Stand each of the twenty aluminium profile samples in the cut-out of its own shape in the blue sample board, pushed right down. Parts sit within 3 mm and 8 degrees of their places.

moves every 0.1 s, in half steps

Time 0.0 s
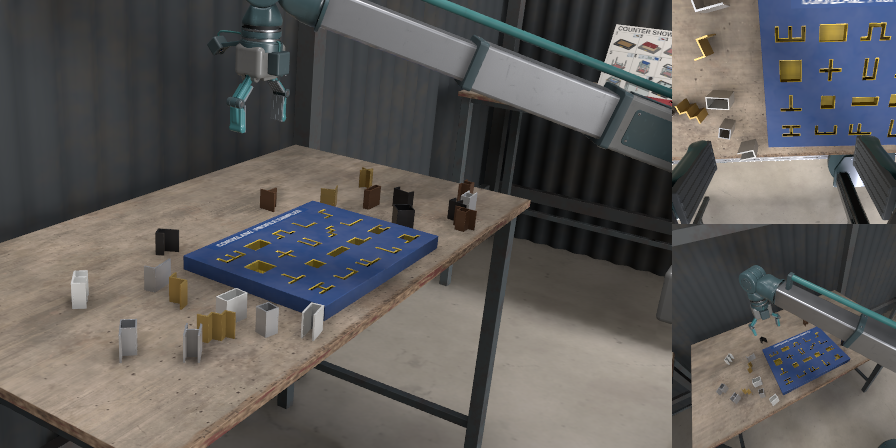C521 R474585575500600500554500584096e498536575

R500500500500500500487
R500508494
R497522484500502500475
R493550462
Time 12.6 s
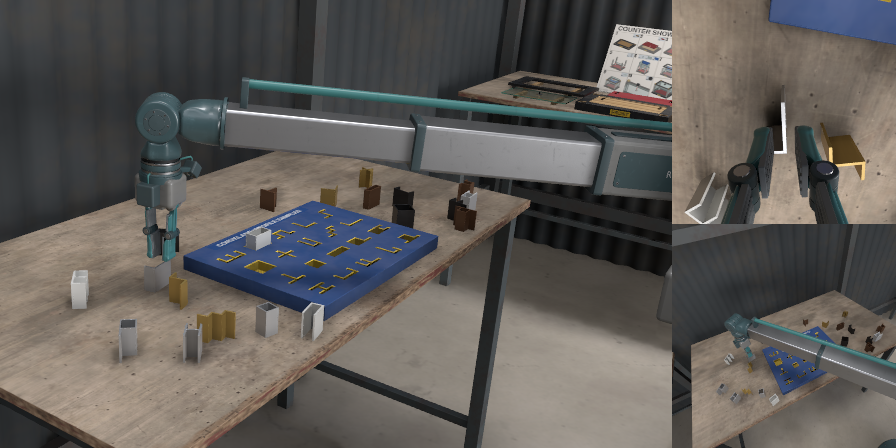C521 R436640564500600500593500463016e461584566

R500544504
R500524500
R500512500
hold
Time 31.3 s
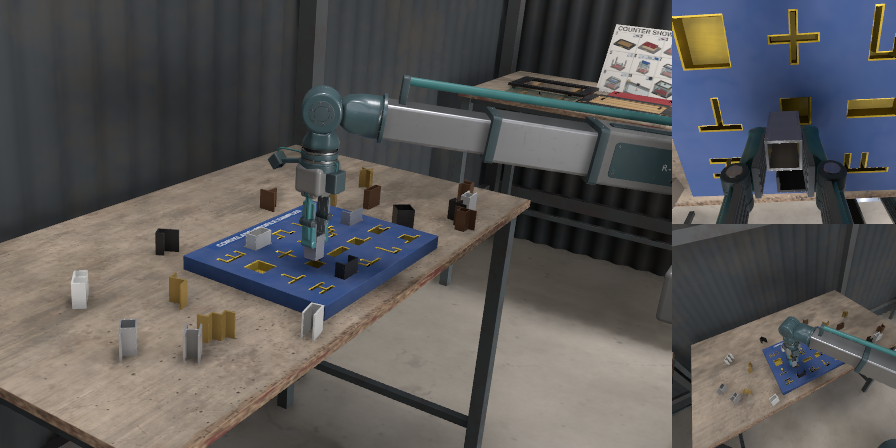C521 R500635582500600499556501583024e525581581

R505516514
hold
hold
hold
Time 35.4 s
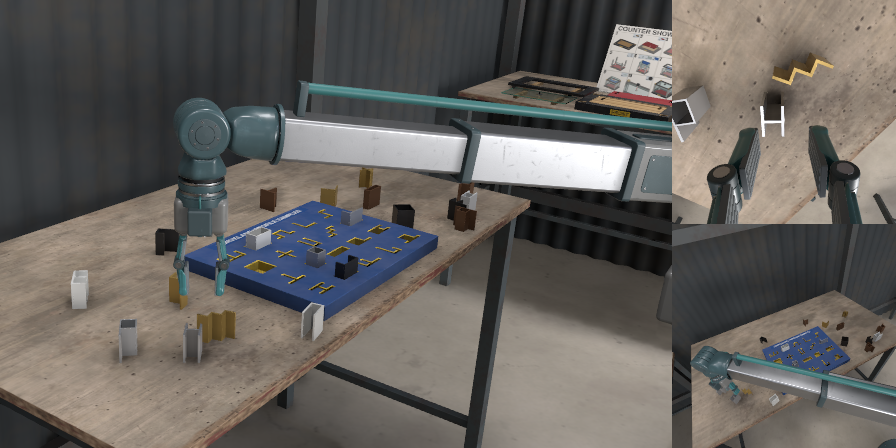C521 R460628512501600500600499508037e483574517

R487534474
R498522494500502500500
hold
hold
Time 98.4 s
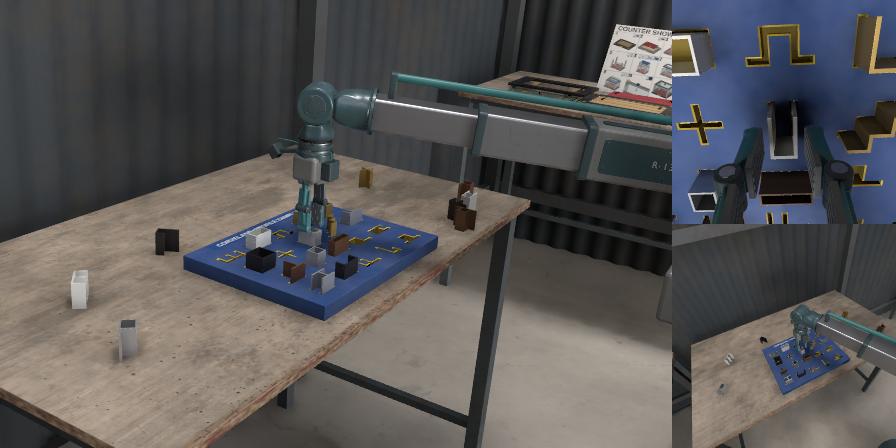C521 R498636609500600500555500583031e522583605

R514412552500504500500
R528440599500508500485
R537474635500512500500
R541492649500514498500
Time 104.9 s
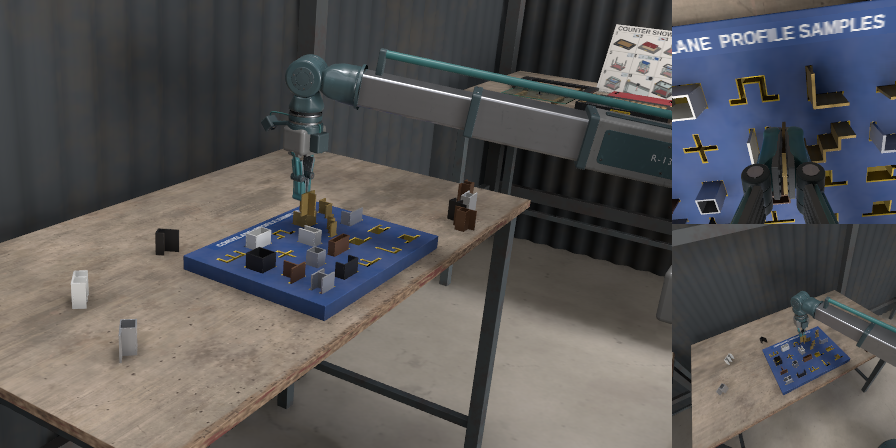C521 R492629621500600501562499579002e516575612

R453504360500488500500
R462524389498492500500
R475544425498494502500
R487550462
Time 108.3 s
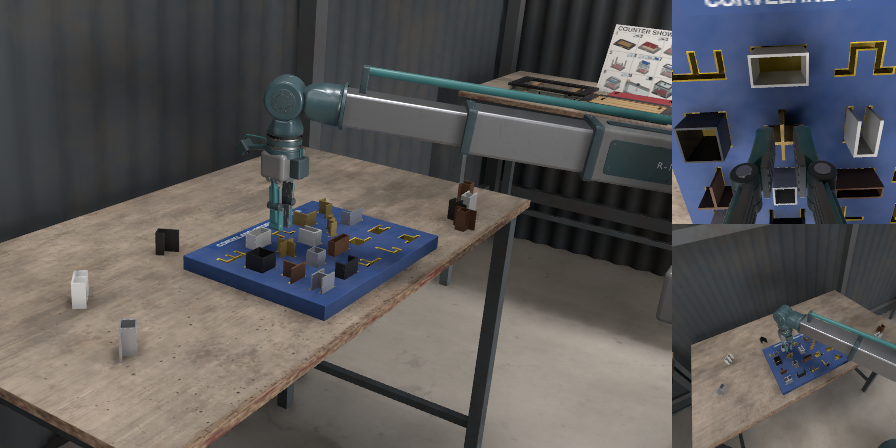C521 R484634595500600500555500583014e509579593

R581440567500526500521
R609472592500536500500
R620490600500542500500
R620498602500548500500
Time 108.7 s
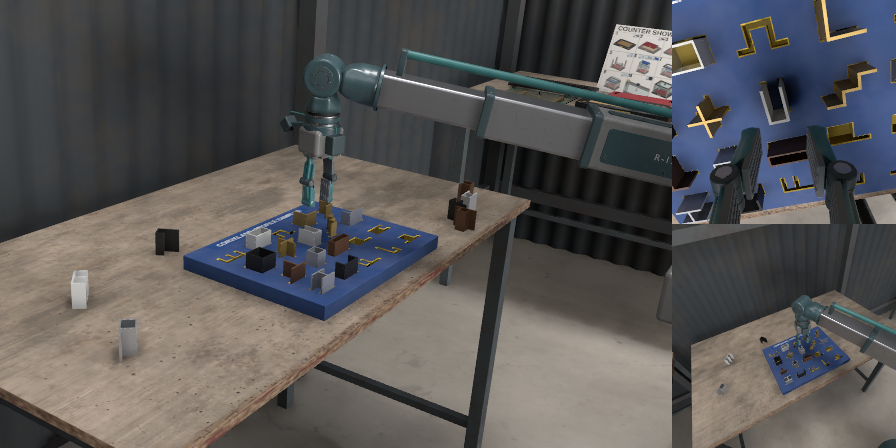C521 R503626611500600500573500569035e525572605

R620500602500552500500
R620500602500556500500
R620500600500560498500
R620500600500562498500
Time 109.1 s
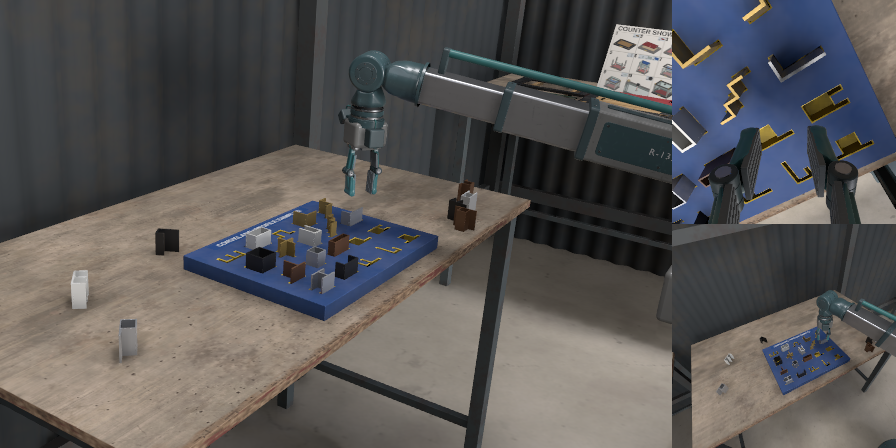C521 R521626627500600500590501544035e545573620

R620500600500562498500
R620500600502562500500
R620500600502562500500
R618500600502560500500
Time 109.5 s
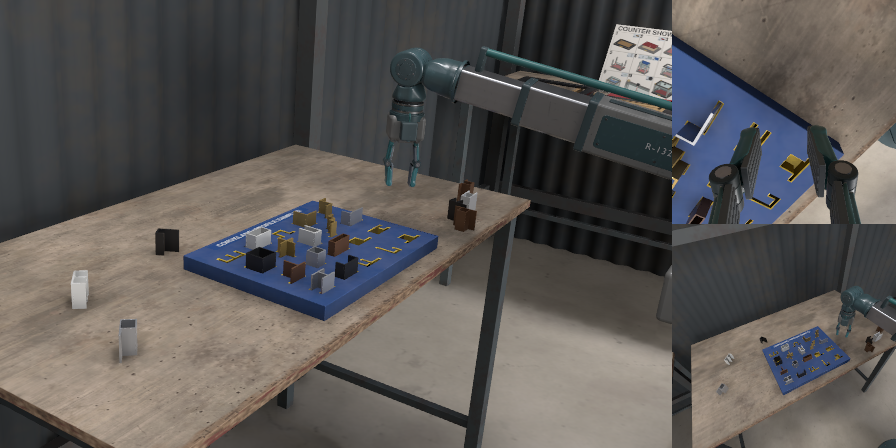C521 R545626647499600500600501502035e565573635

R620500600500558498500
R620500600500556498500
R620502600500552498500
R620504600502548500500
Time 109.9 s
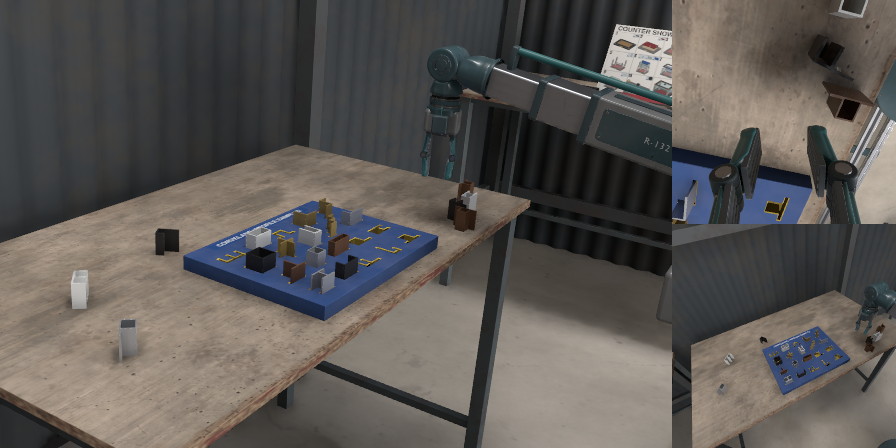C521 R566626665500600499595500469035e584573649

R616510598502542500500
R601520584502534500500
R581532569500526498500
R552536544
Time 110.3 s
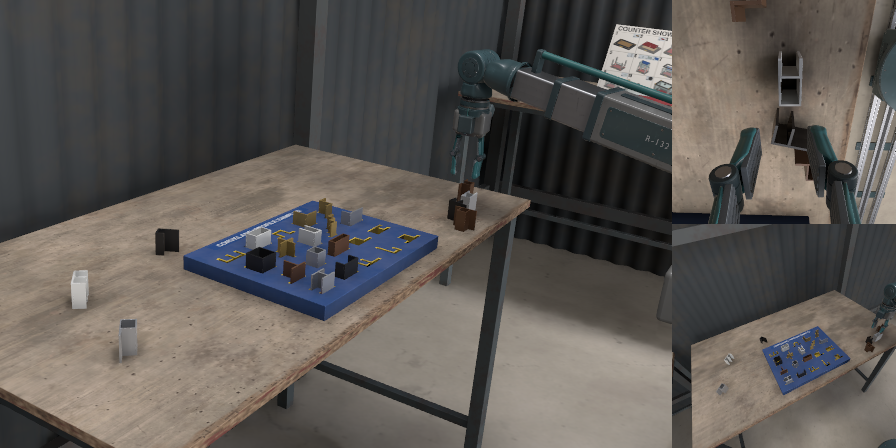C521 R582629678499600500587500451035e600576662

R527532523502508498500
R510520508
hold
R500504502500500500500
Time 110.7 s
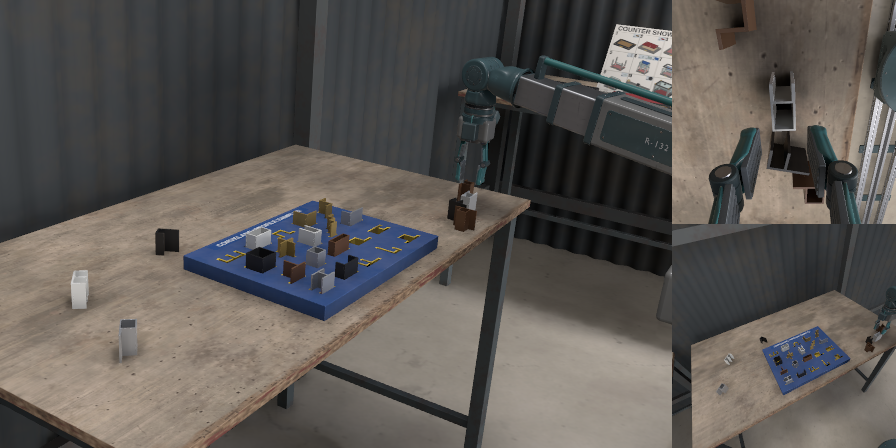C521 R585633681500600500586500448035e603579664

hold
R500500500
R500502500
R504510506
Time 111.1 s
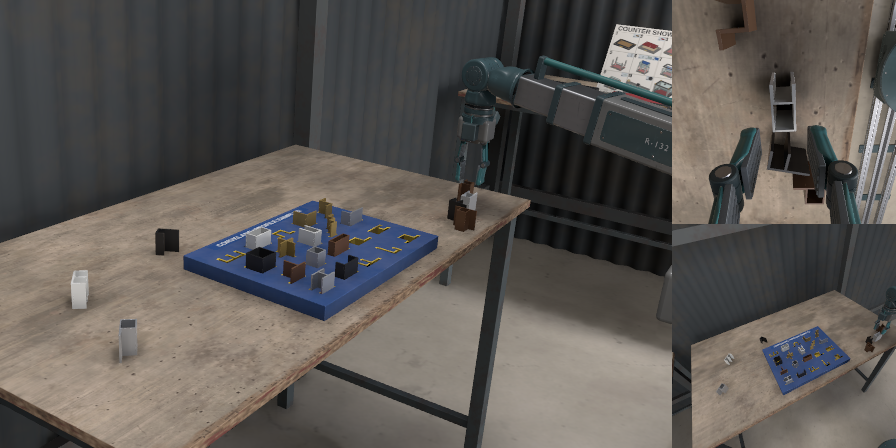C521 R585634681500600500586500448035e603580664

R508522512
R509544514
R506560510
R504558506
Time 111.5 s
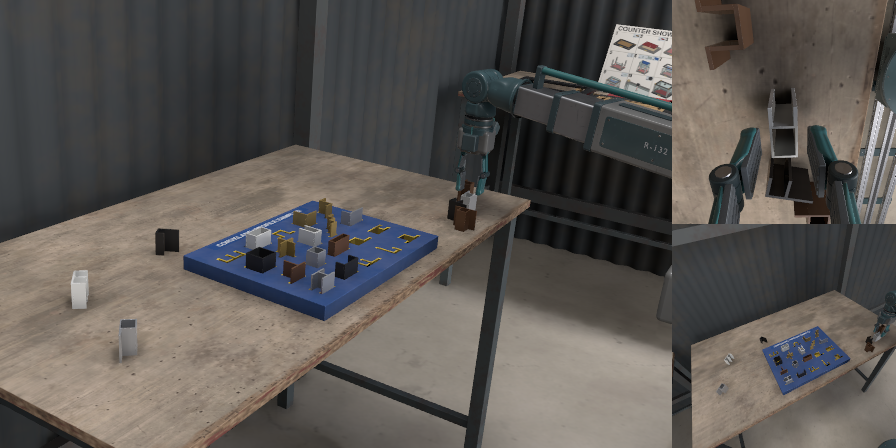C521 R587642683500600500586500448035e604585666

R502544502
R500524500
R500510500
hold
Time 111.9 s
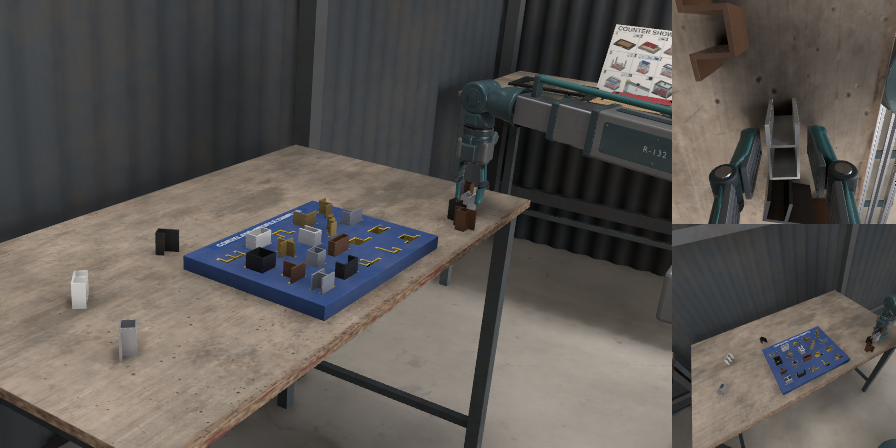C521 R587646684500600500586500448035e604590666

hold
R500500500500500500465
hold
hold
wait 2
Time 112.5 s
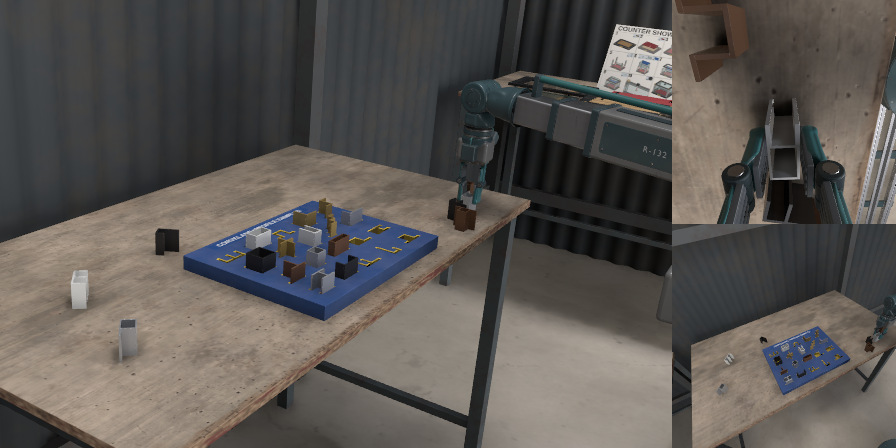C521 R587646684500600500586500448022e604590666

hold
hold
hold
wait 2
R500486500
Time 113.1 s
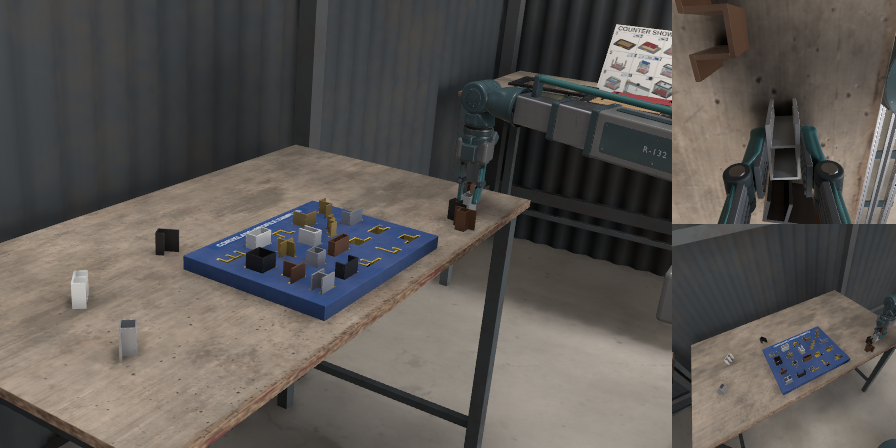C521 R587646684500600500586500448021e604590666

R500464500
R500426500
R494400494
R465404467
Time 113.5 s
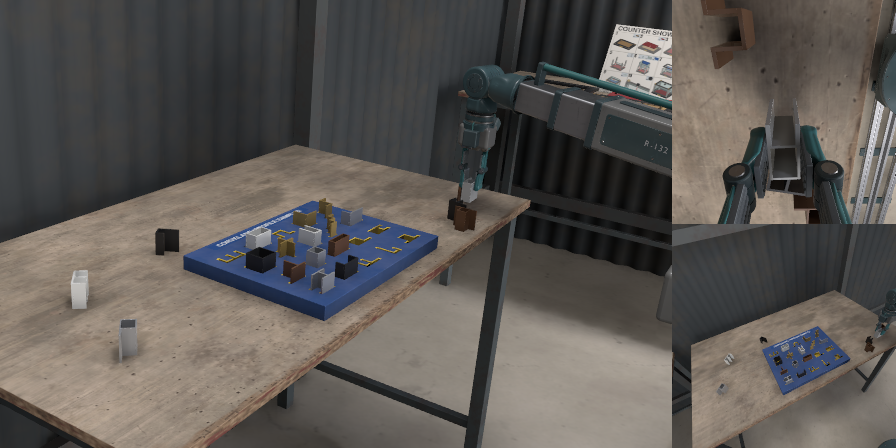C521 R586635684500600500586500448021e604581666

R432430434
R403462407500502500500
R390484394
R386496390500504500500
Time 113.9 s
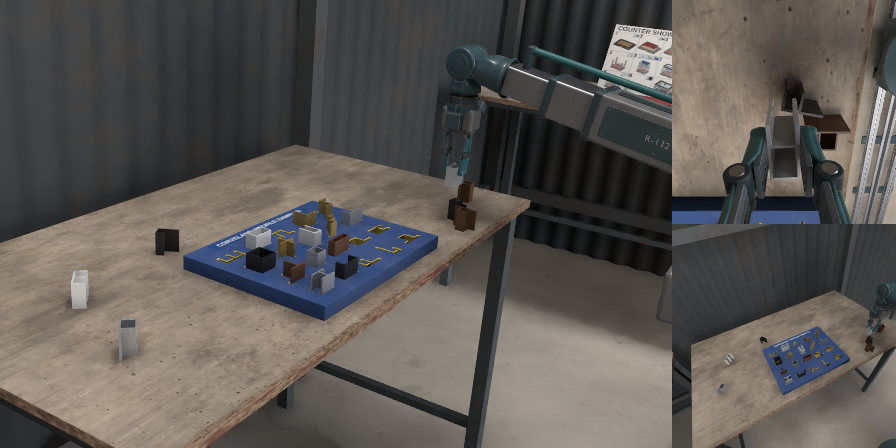C521 R572626670500600501585500448021e592573654

R384500388
R384502388498504500500
R386506390498504502500
R388514392
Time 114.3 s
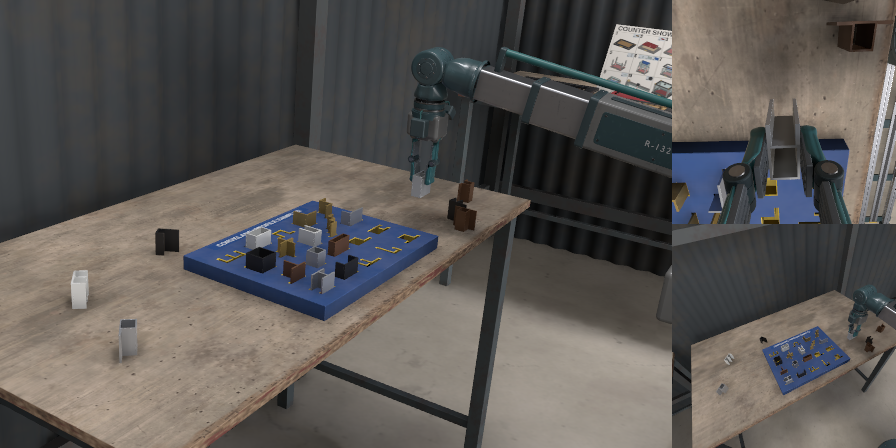C521 R552626650501600501584500446021e573573638

R392524396
R407538411
R427548431498502500500
R456548458
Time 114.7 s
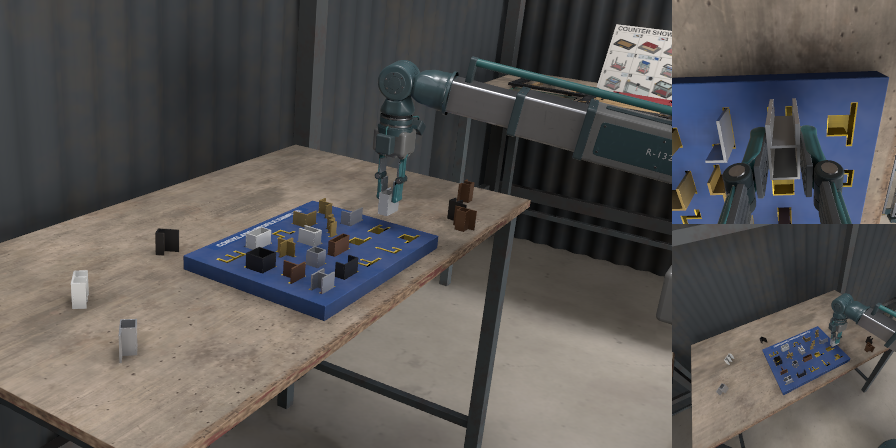C521 R535632634500600500584500445021e558578625

R479540479
R494524492
hold
hold
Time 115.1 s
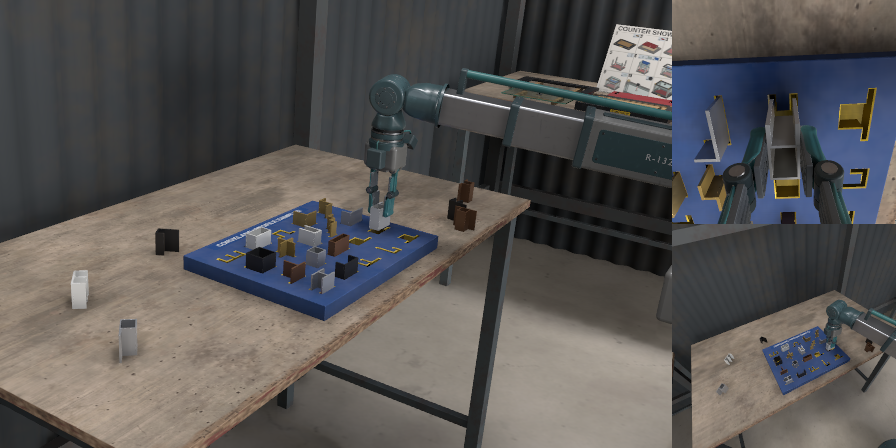C521 R532637631500600500583500445021e556583623

hold
R500504500
R500508500502500502500
R500520500
R500526500
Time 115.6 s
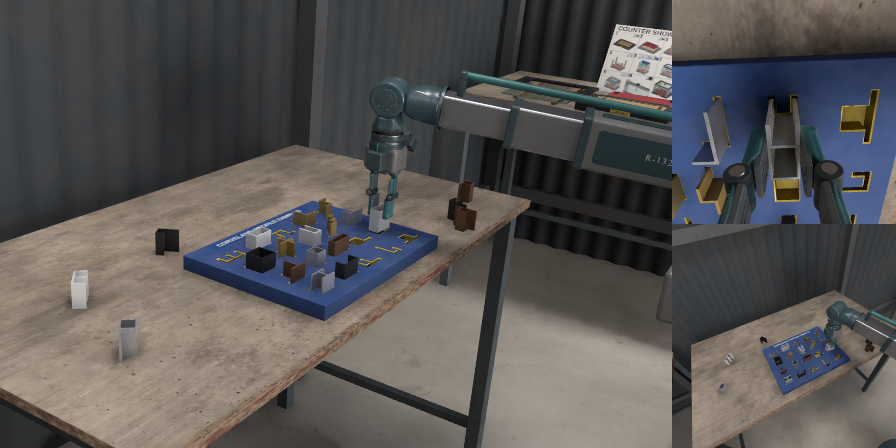C521 R532639631500600500583501445021e556584623

R500528502500500500500
R500526502
R500516500
hold
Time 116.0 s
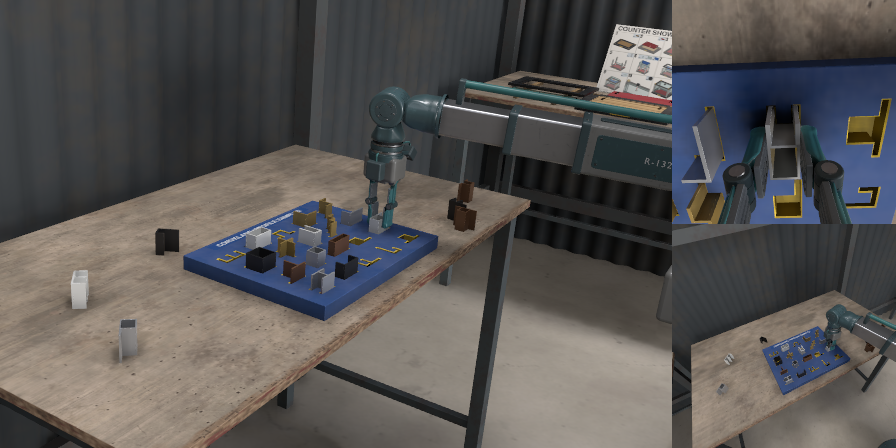C521 R532643631500600500583500445021e556588623

hold
R500502500
R500506500
R500508500
R500500500
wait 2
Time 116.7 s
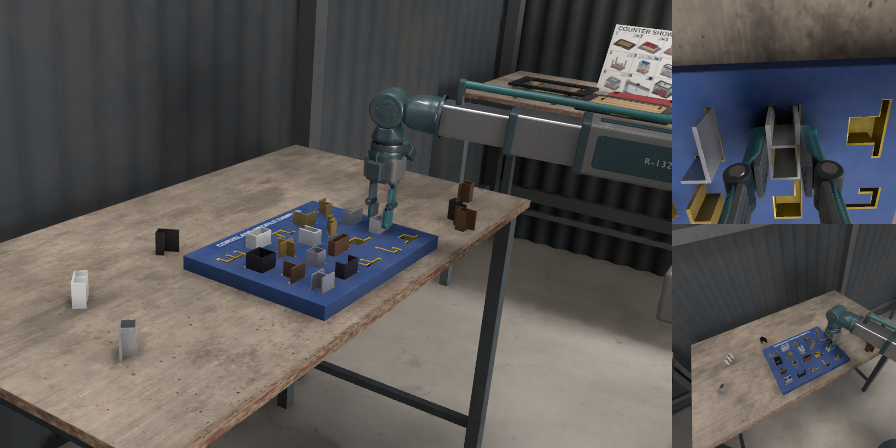C521 R532643631500600500583500445021e556588623

hold
hold
hold
R500500500500500500510
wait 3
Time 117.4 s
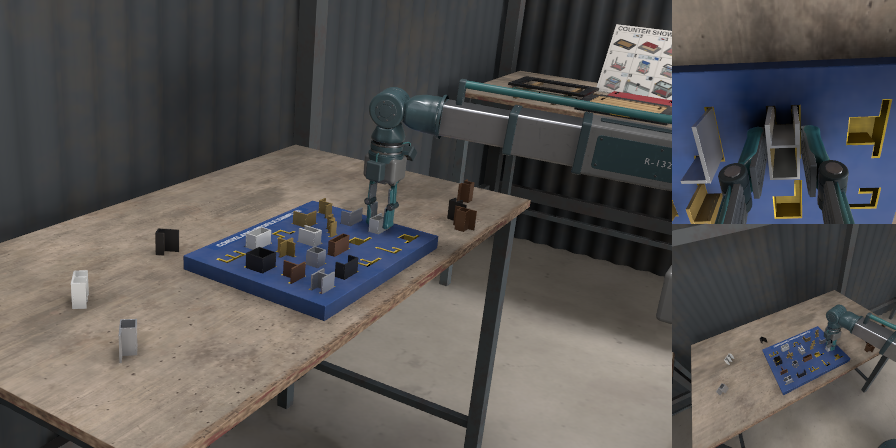C521 R532643631500600500583501445026e556588623

hold
hold
R500482500
R502462502500500498500
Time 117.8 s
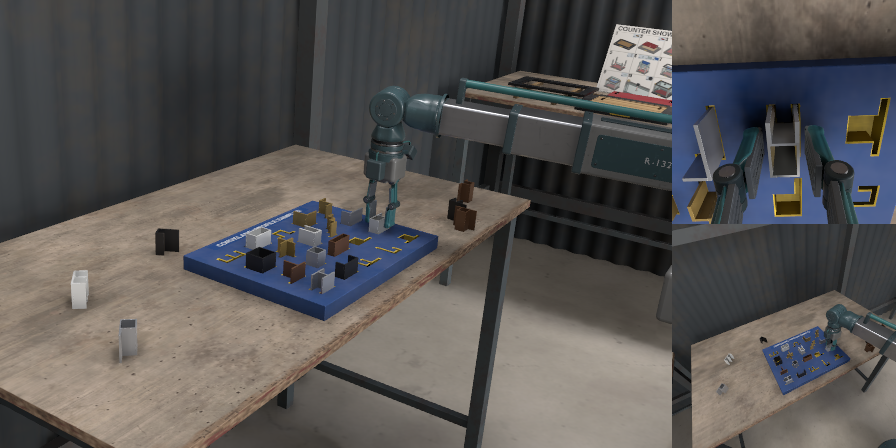C521 R532642631500600500583501445031e556587623

R517436515500502498500
R537426533500504498500
R570442563500508500500
R601470590500512500503
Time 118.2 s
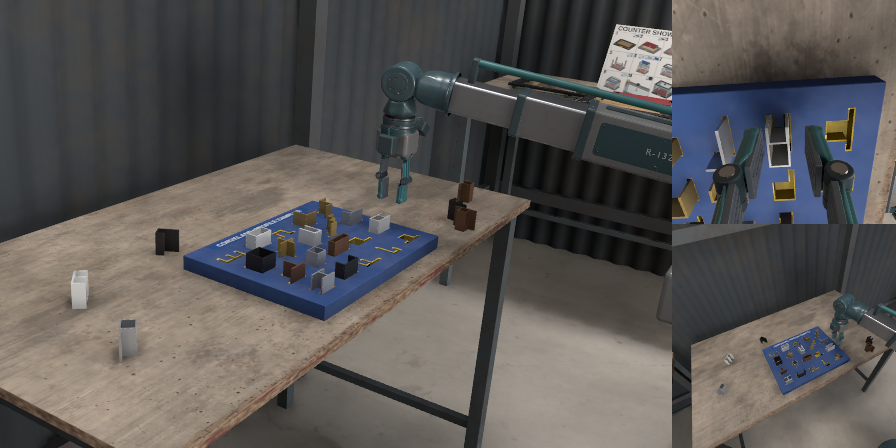C521 R538631636500600500582500443031e561578627

R620492608500514500500
R624500612500516500500
R624500612500516500500
R622500610500516500500
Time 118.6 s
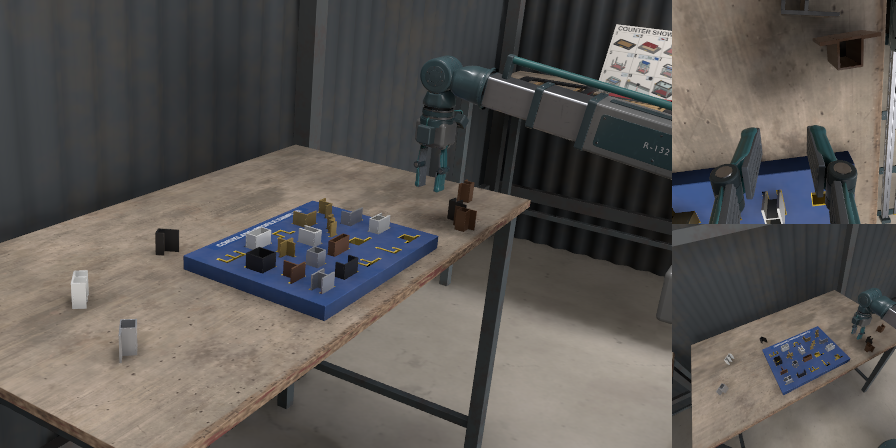C521 R562630658500600500576500435034e581577643

R612502598500514500500
R593506583502510498500
R564514558502506498500
R537518537502504498500
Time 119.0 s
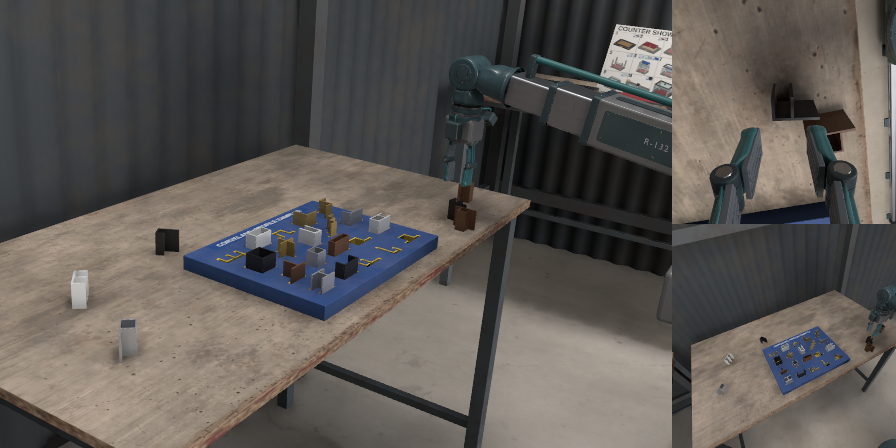C521 R577632672500600500572500430034e596578655

R517516517
hold
hold
hold
R500512500
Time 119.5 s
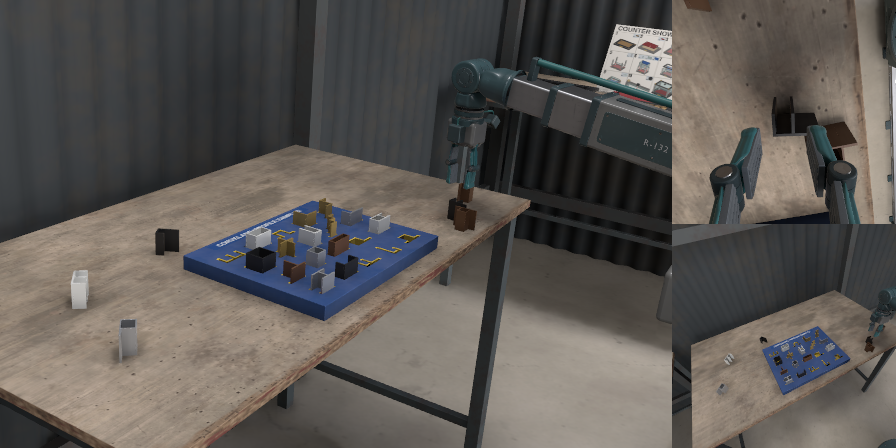C521 R579633673500600500571500430034e597579657

R500528500
R500548500
R500560500
R500556500
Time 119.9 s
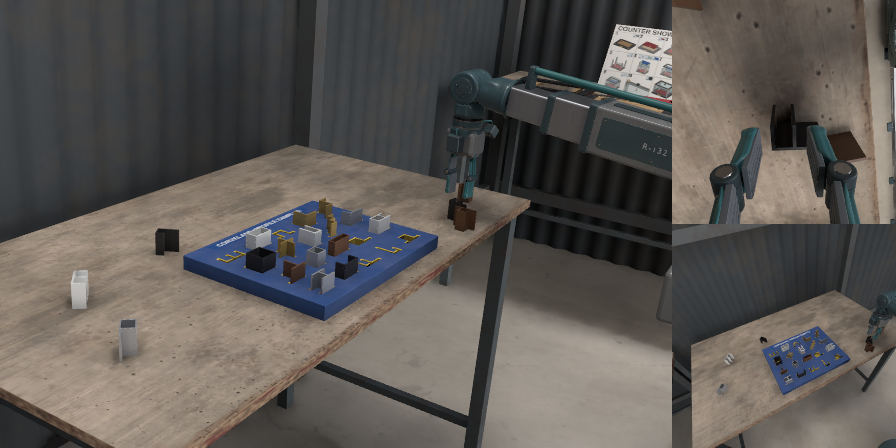C521 R579640673500600500571500430034e597585657

R500542500
R500522500
R500510500
hold
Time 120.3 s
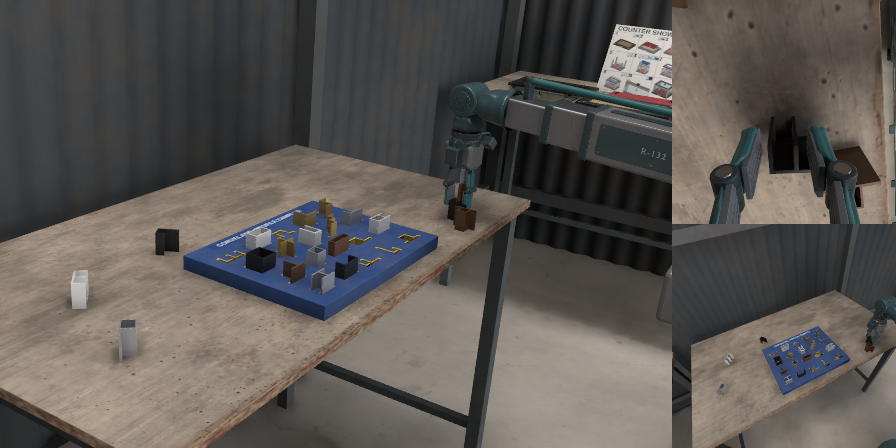C521 R579646673500600500571500430034e597590657

hold
R500500500500500500466
hold
hold
hold
